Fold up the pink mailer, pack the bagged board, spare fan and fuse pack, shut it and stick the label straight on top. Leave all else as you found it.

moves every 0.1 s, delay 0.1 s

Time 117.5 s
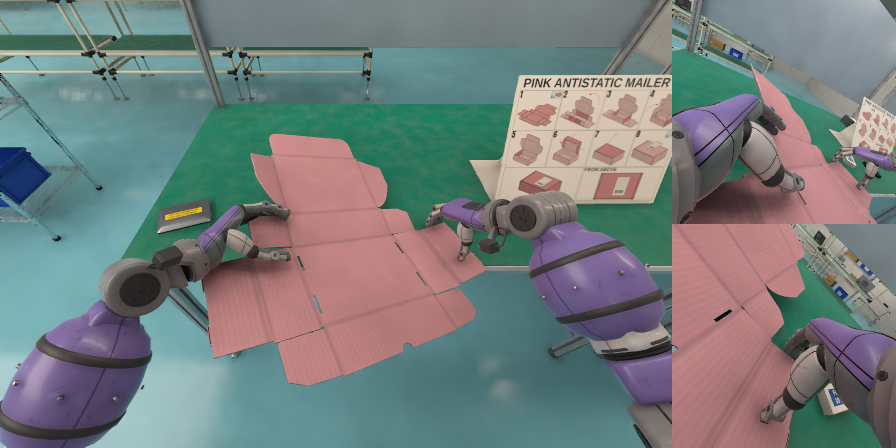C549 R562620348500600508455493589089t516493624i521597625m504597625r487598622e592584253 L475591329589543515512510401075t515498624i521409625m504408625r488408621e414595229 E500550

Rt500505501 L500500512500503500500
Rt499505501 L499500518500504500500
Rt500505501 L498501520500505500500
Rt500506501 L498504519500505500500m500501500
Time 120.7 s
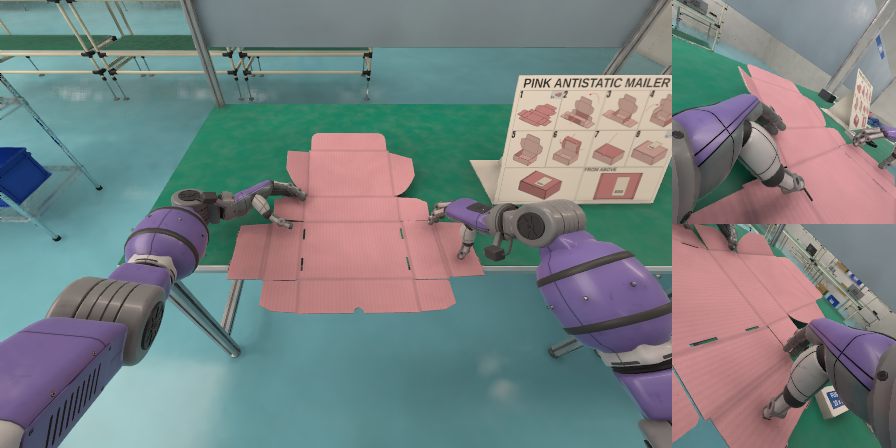C549 R562619348497599513455487588085t515497625i521597625m504597625r487598622e593584250 L474615367588543479472511405075t515498624i521409625m504408625r487408622e431577285 E500550

R499498499t505500500 Lm500501500
R497487499501498501500
R494473499501496500500t502499499
R487471498500490499500t497499499
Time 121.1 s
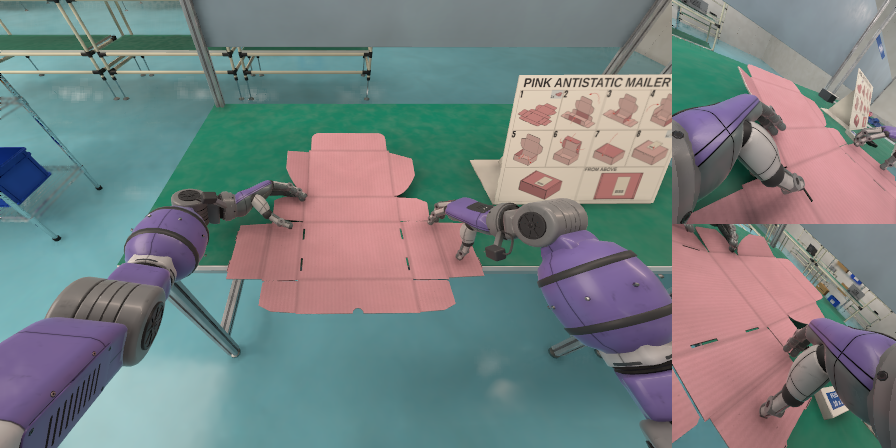C549 R562617348497599513454487588084t519497625i521597625m504597625r487598622e593584250 L474615367588543479472511405075t515498624i521409625m504408625r487408622e431577285 E500550

R476484495499482498500
R468497494499475497500t496500500
R464502493499472496500 Lr501501499
R463502494498471497500
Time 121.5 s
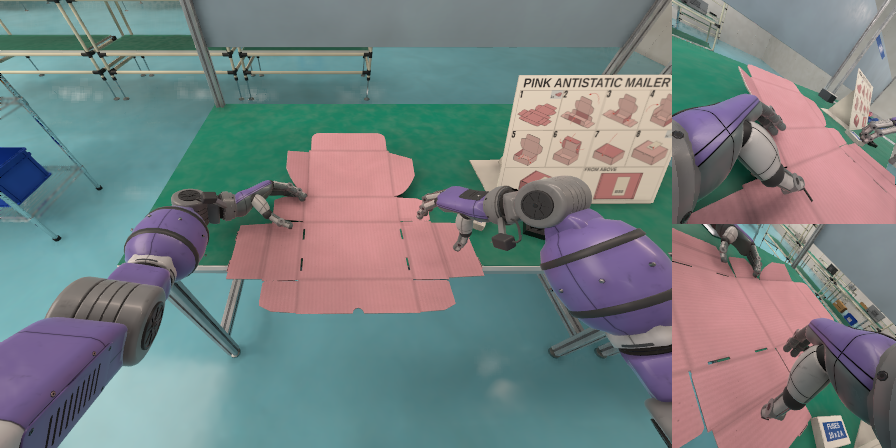C549 R553610346497599512436489576085t516497624i521597625m504597625r487598622e594581255 L474615367588543479472511405075t515498624i521409625m504408625r487408622e431577285 E500550

R463503493498472497500
R463502493498472497500 Lm500501501r501500500
R463503493498472497500
R466504494498474497500
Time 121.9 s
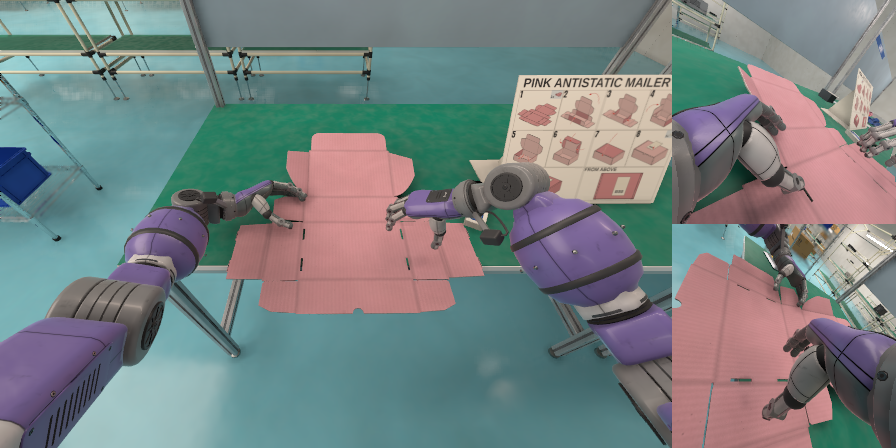C549 R538611343498600509410494544085t515497624i521597625m504597625r487598622e590579265 L474615367588543479472511405074t515498624i521409625m504409625r488409621e431577285 E500550

R470509494499477497500 Lr500499500
R477513496499482498500
R486516498499489499500
R494517499499495499500 Lm500500499r500499501
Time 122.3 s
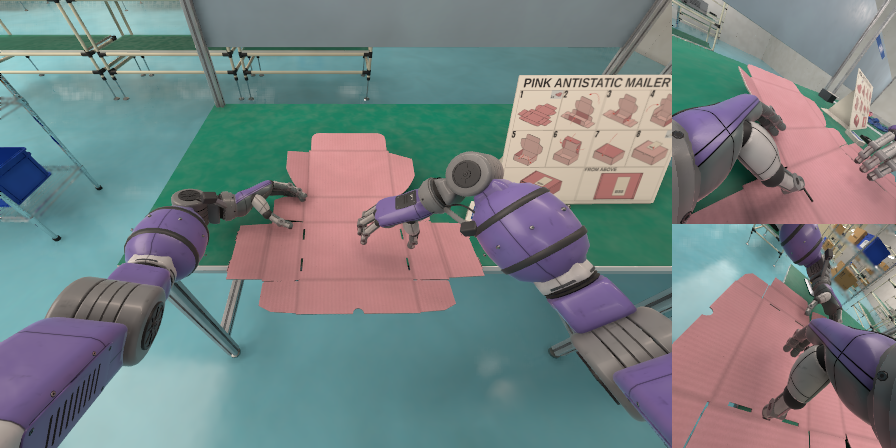C549 R526614341499600506401499513085t515497624i521597625m504597625r487598622e582578274 L474615367588543479472511405074t515498624i521409625m504409626r488409621e431577285 E500550

R498518499
R499517499
R500514500
R501511500
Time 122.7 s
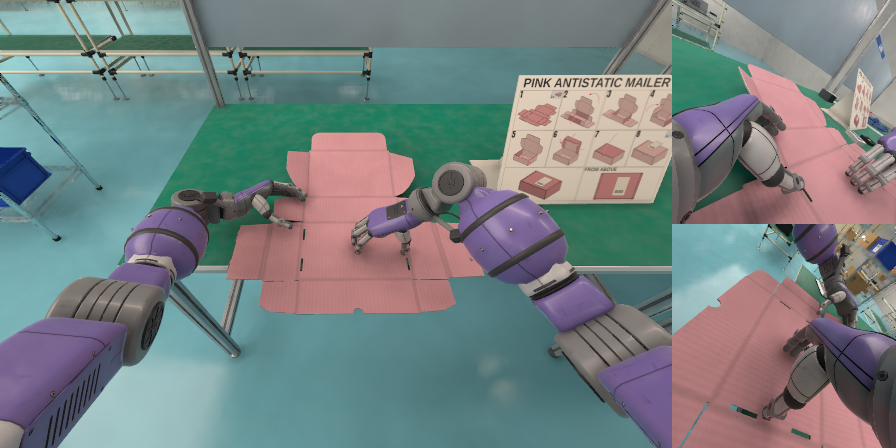C549 R524621341500600505400499508085t515496624i521597625m504596625r487598622e579580274 L474615367588543479472511405074t515498624i521409625m504409625r487408622e431577285 E500550

R502512500
L497501501500499500500r501501499
Rm499502501 L490501500500498500500
Rt500503501i501500501 L482501500500496500500
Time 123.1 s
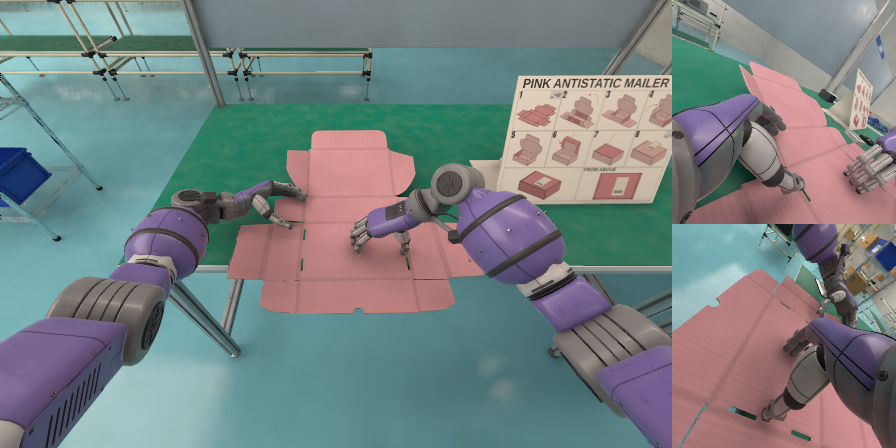C549 R524621341500600506400499508086t515495624i521597625m505595624r487598622e579580275 L474615367588543479472511405074t515498624i521409625m504409625r487407622e431577285 E500550

Rm499503502 L477501500500495500500m500499500r501501500
L471501500500493500500
Rt499503500 L462499500499491500500
Ri500499500 L463496503495488500500
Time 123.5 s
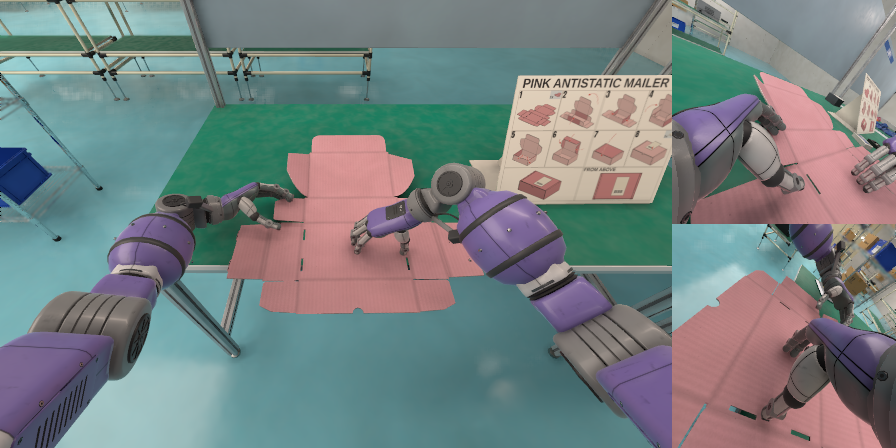C549 R524621341500600506400499508086t516496625i521597626m505596625r487598622e579580275 L465615367589543485479511403074t515498624i521409625m504409625r488408621e426579281 E500550

Rt499504500m498504501 L475492510487485499500
L491490516480482498500r499500500
L500489519477481497500
Rt499505501 L505490520476481497500
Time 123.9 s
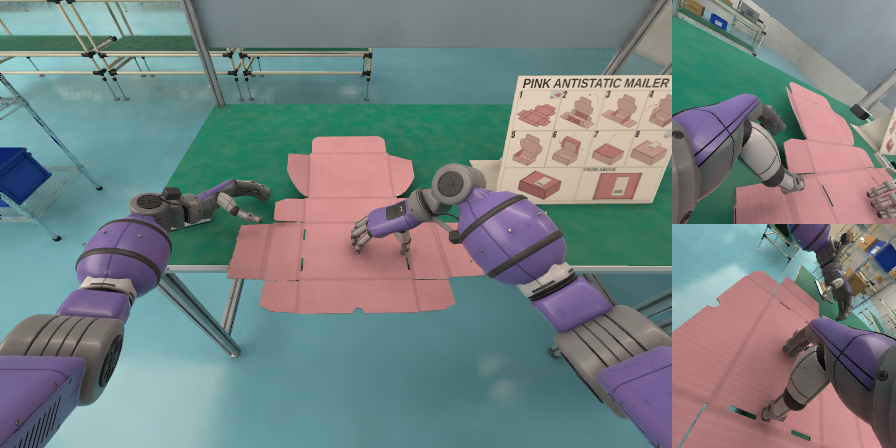C549 R524621341499600506400499508086t515495624i521597626m504596625r487598622e579580275 L454612370591541497499495400074t515498624i521409625m504408625r488409621e419581276 E500550

Rm498504501 L506492522476481497500
Rm498505501 L507494525476481498500
Rt499505501 L507497527476481499500
L507498527478482499500
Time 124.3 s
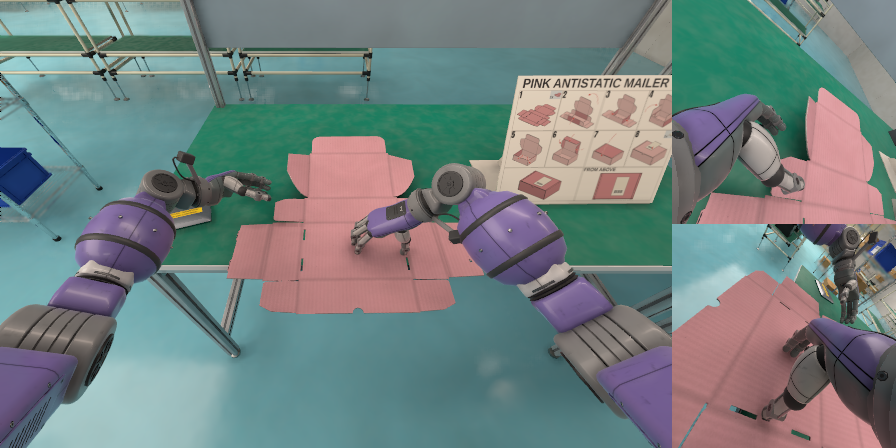C549 R524621341499600506400499508086t515496624i521597626m504596625r487598622e579580275 L456609379592539508524462410074t515498624i521409625m504408625r488409621e418578278 E500550

Rt499505501 L505500524481485499500
Rm498505501 L504501516487490500500
Rt499506501 L502500509493495500500
hold
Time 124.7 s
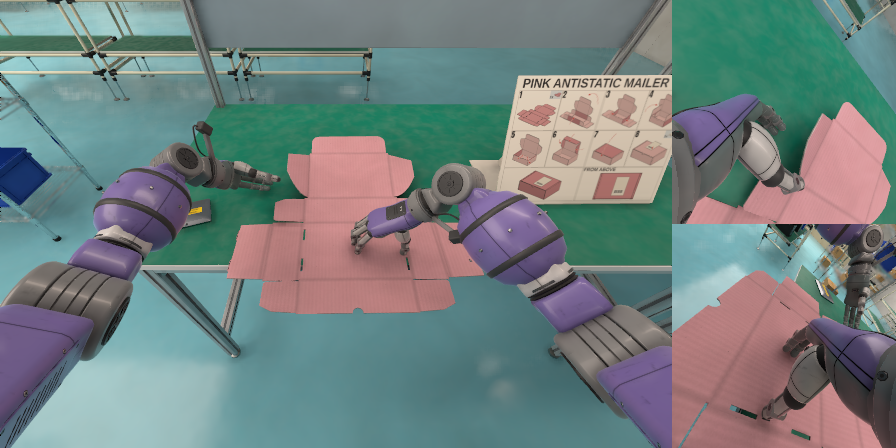C549 R524621341500600506400499508085t515496624i521597626m504596625r487598622e579580275 L458608388590541516540441430074t515498624i521409625m504408625r488409621e423571287 E500550

hold
Ri500499499m498506501
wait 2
R501512500i500501500 L500503503
hold
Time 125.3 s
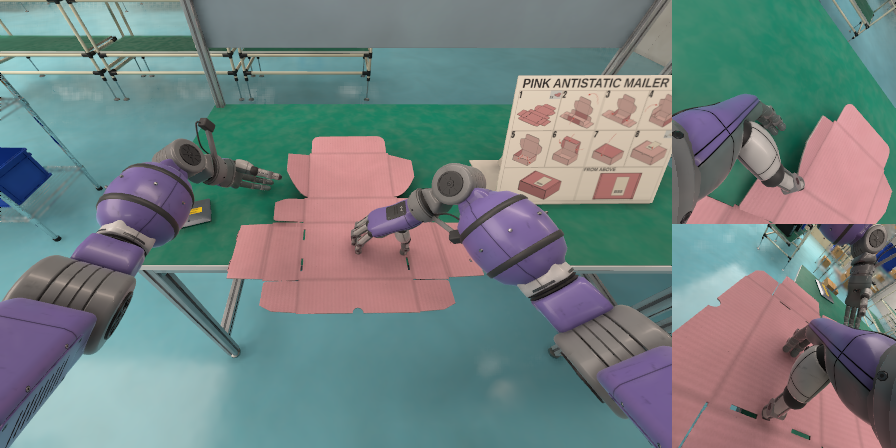C549 R524621341500600506400499508084t515497624i521596625m504597625r487598622e579580275 L459608388590541517541439432074t515498624i521409625m504408625r488409621e423571288 E500550

Ri500501501 L500502503
hold
hold
L512504504
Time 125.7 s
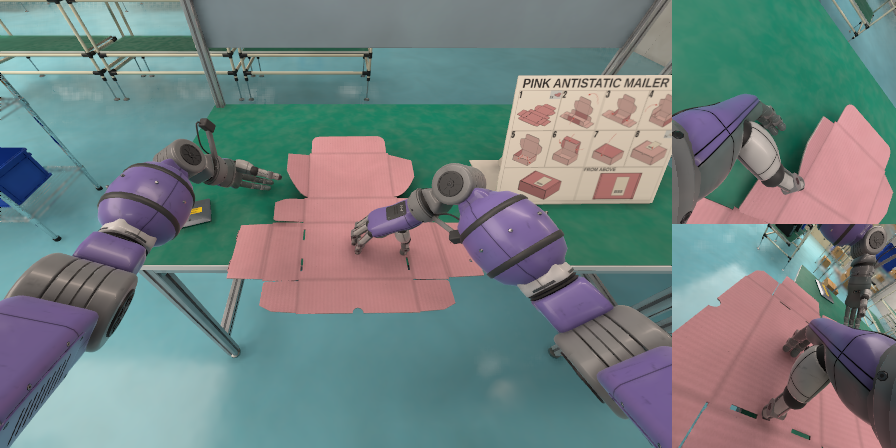C549 R524621341500600506400499508085t515497624i521597626m504597625r487598622e579580275 L458608389590541517541439432074t515498624i521409625m504408625r488409621e424570288 E500550

L524506506499500500500e510499506
L532506507e514499507
Rt499506501 L530504506e515500506
L531502504e515501504
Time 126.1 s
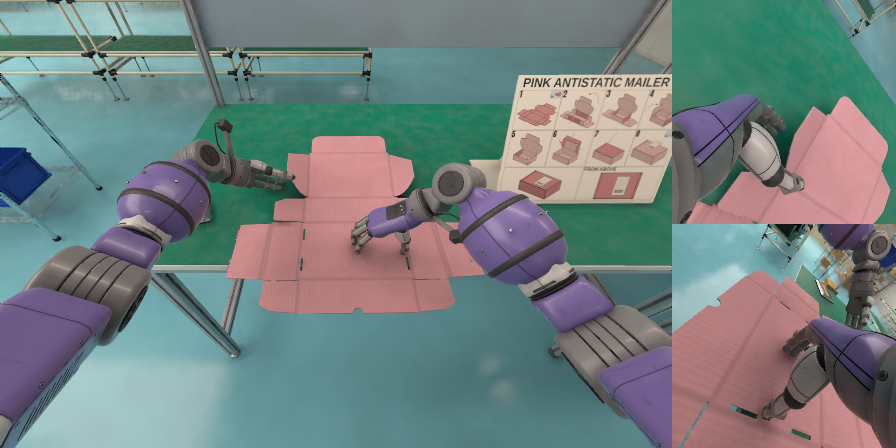C549 R524620341500600506400499508085t515497624i521597626m504597625r487598622e579580275 L468610390590541516540439432074t515498624i521409625m504408625r488409621e427570290 E500550

L530500502
L530495500502501501500
L527489498504502501500
L517482496507503501500
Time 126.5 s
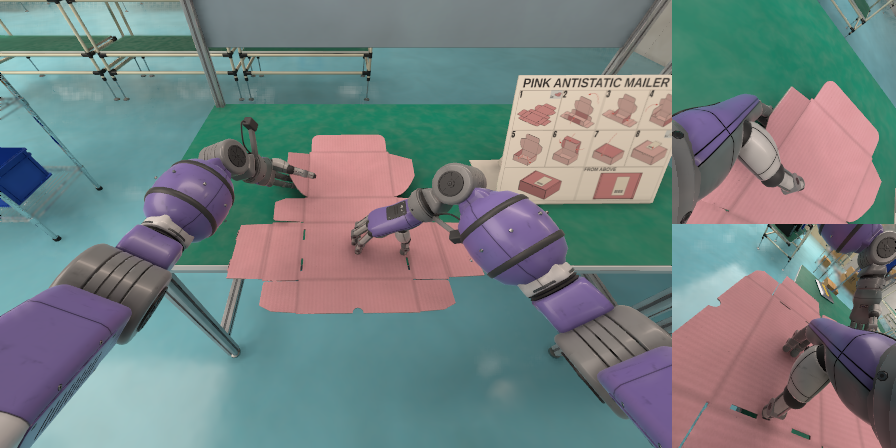C549 R524621341500600506400499508085t515497624i521597626m504597625r487598622e579580275 L480608390589542516540440431075t515498624i521408625m504408625r488409621e432571291 E500550

L508475493510505502500
L502470488512506502500
Rm498506501 L500467482514507502500i501501500
L499468477514507502500
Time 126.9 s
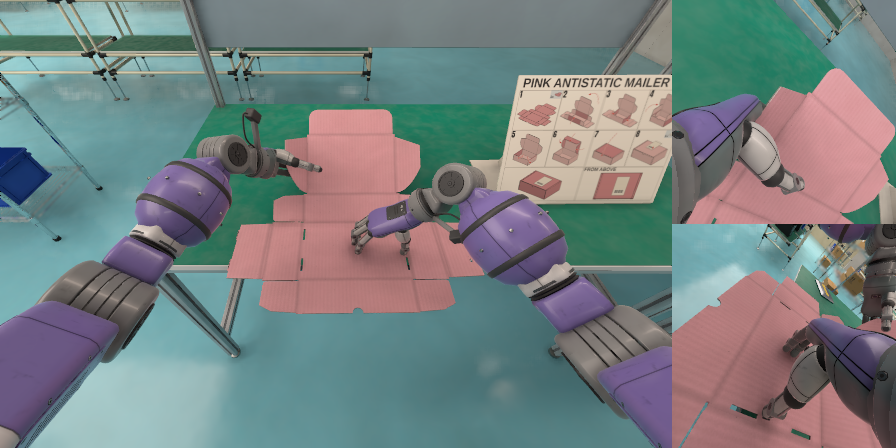C549 R524621341500600506400499508085t515497625i521597626m504597625r487598622e580580274 L483597386589542517537452420075t515498624i520408625m504408625r488409621e428574287 E500550

L498470474514507502500i501502501
L498475471513506502500
Rm498506500 L499480468513507502500
L499485464513507502500i501504500e474506472
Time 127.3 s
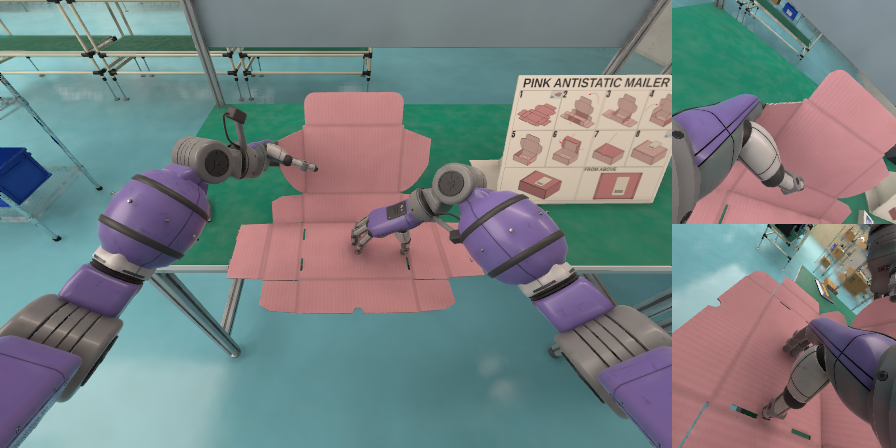C549 R524620341500600506400499508085t515497625i521597626m504597625r487598622e580580274 L482586374589542517531470410076t515498624i521407626m504408625r488409621e419578279 E500550

L499489462513507502500m500501500
L499494460512506502500i501504500
L500497463510505501500
L500500477506504501500i500502500
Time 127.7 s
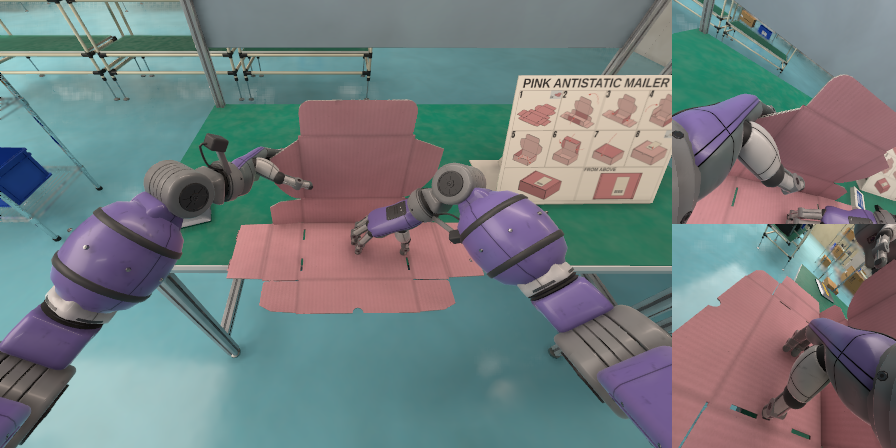C549 R524621341500600506400499508086t515497625i521597626m503598625r487598622e579580275 L482581358589542517524488404075t515498624i522409625m504408625r488409621e409581266 E500550

hold
Rm500504501 Li499501500m500502500
Rm500503501
R500501501500500500500i499499499 L500501501
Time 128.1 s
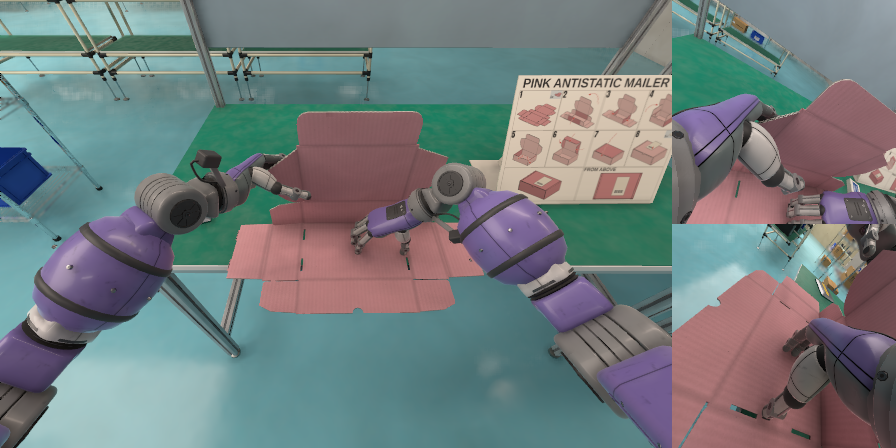C549 R524621341500600506400499508086t515497625i521597626m503599625r487598622e579580275 L482581354589541517522492403074t515498624i522410625m504408625r488409621e405582261 E500550

Rt498506500 Li499500501m500502501
Rm501502501
Rt500499500m501498500
Rt500497500i501501501m501497500 Li500500499
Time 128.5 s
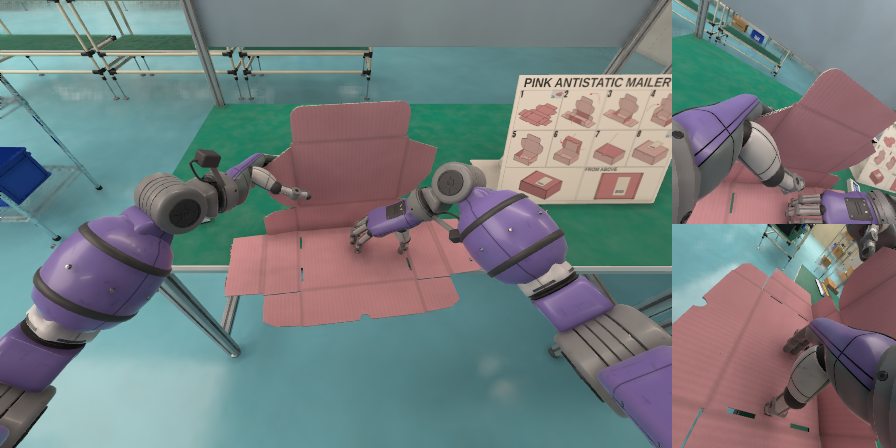C549 R524620341500600506400500508082t514501625i520596625m504602626r487598622e580580274 L482581354590541516522492403074t515498624i521409626m504409626r487408621e405581261 E500550

R500500500t501496500m500496500
Rm500497500 Lm500500499
Rt501498500m500497500
Rm500497499 Li501500500
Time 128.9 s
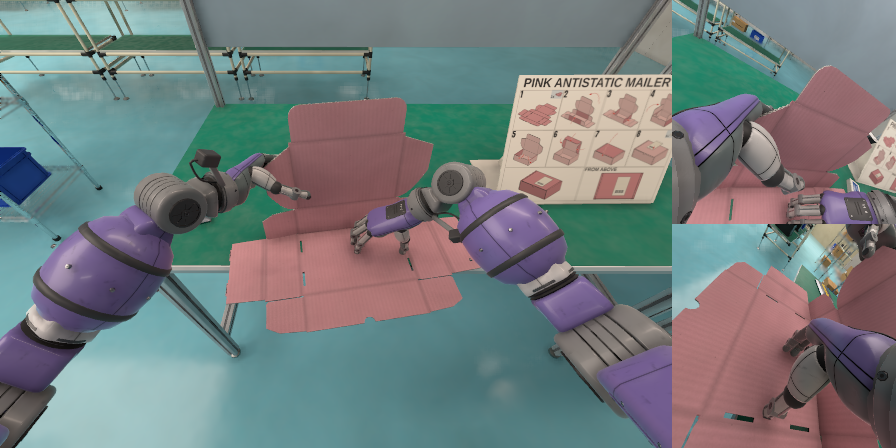C549 R524620341500600506400499508085t515498625i521597626m504598626r487598622e579580274 L482581354590541516522492403074t515498624i521409625m504409625r487408621e405581261 E500550

Rt500497500i500502500m499501500r500503500 L501501504499499500500
Rm499502500 L501503524493497499500
Rm499503500r500502500 L502507545487494497500
Rm500502500 L502513556483492496500
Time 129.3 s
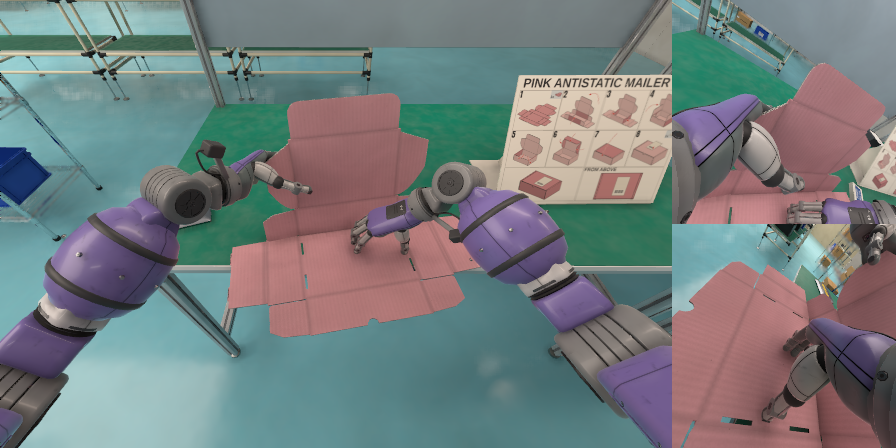C549 R524620341500600506400499508089t515494625i521599626m504598625r487600622e580580274 L482582360590541516524486404074t515498624i521409625m504409625r487408621e407581264 E500550

L503522556481491496500
L502531549480490497500
L502536542481490497500
R501500499 L502527525488493499500
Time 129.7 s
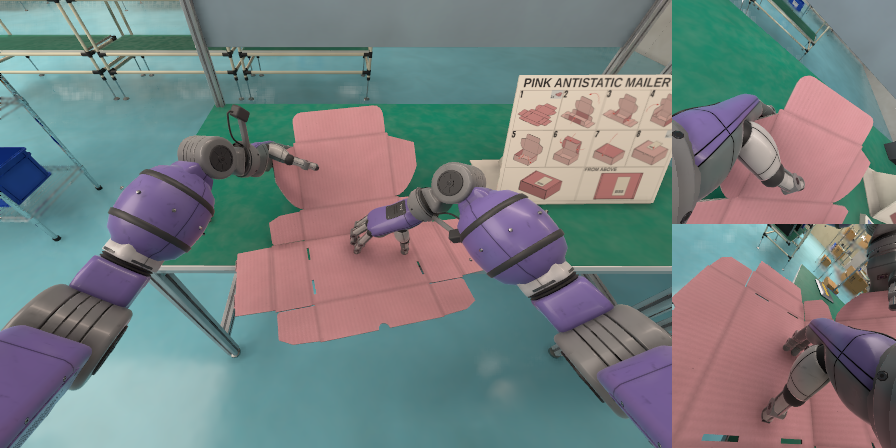C549 R524620341500600506400500508090t515494625i521599626m504600625r487600622e579580274 L483592381590541516533459415074t515498624i522409625m504409625r487408621e421577281 E500550

R503497499500501500500 L501512510495497500500
R509486500500505500500
R517478501499511500500
R530483504499520501500
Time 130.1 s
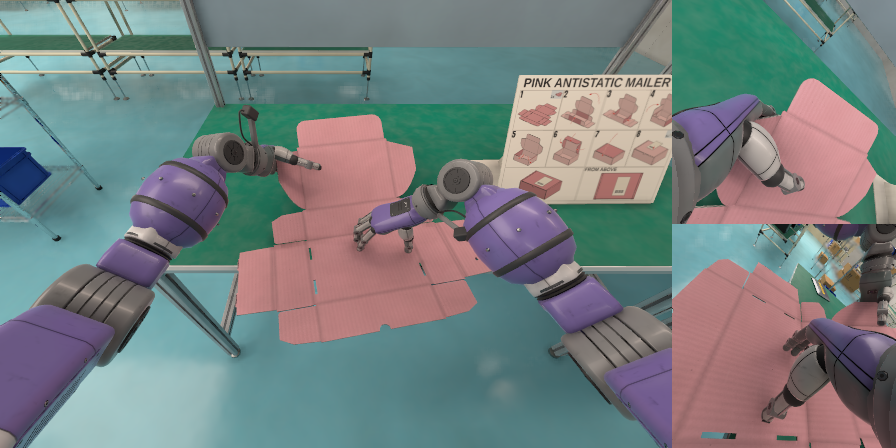C549 R526617341500600506401500513090t515494625i521599626m504600625r487600622e581579274 L483596386590541516536453420074t515498624i522409625m504409625r487408621e427574286 E500550

R541494506499527501500
R546500506499530500500
R547501506500531500500
R546501506500530500500
